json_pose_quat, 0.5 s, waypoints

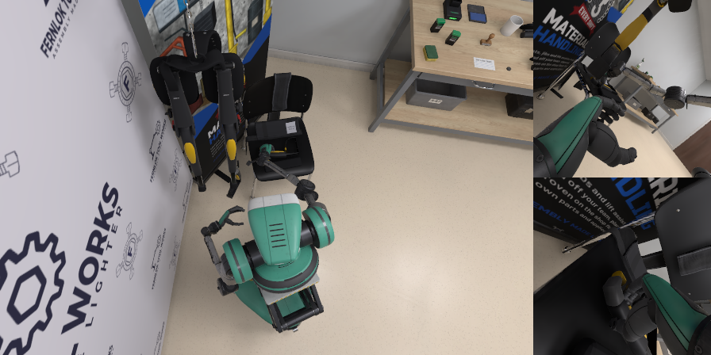R 746 -248 460, -9 -45 -89, 98 -18 0, 22, tips 17 20 124, 21 58 126, 5 57 125, -13 54 122, -28 53 110. L 397 77 554, -44 -90 -5, -89 44 -13, 62, tips 15 -9 124, 21 -85 125, 4 -85 125, -13 -86 122, -27 -88 109. Base. Camera -19 242 2409, 30 -20 -93, -39 -92 7
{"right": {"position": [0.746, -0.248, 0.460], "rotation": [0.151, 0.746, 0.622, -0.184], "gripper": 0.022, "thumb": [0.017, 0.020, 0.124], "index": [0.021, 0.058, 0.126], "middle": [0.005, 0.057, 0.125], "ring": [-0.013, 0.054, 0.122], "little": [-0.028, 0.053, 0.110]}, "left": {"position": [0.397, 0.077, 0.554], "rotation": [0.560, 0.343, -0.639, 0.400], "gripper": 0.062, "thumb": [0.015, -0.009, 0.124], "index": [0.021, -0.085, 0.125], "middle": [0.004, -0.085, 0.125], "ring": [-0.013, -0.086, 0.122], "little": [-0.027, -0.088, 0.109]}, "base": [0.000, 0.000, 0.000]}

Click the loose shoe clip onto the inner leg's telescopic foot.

{"right": {"position": [0.737, -0.249, 0.527], "rotation": [0.147, 0.743, 0.626, -0.183], "gripper": 0.007, "thumb": [0.016, 0.057, 0.111], "index": [0.019, 0.038, 0.117], "middle": [0.005, 0.047, 0.120], "ring": [-0.012, 0.049, 0.120]}, "left": {"index": [0.021, -0.086, 0.125]}}
